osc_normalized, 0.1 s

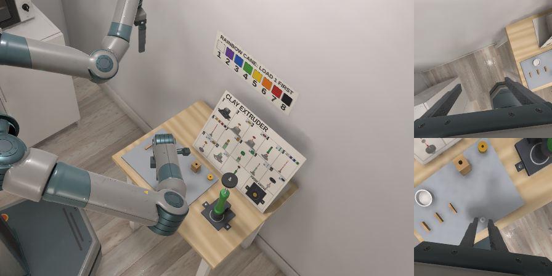R 544 -207 44, 0 -1 -100, -45 -89 1, 29. L 675 308 310, 0 0 -100, 0 -100 0, 128. Base. Camera 146 -857 1434, 39 44 -81, 85 -51 13

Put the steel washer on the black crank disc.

[0.000, -0.001, -0.003, 0.000, 0.004, 0.005, 0.54, 0.000, 0.000, 0.000, 0.000, 0.000, 0.000, -1.00, 0.000, 0.000, 0.000]
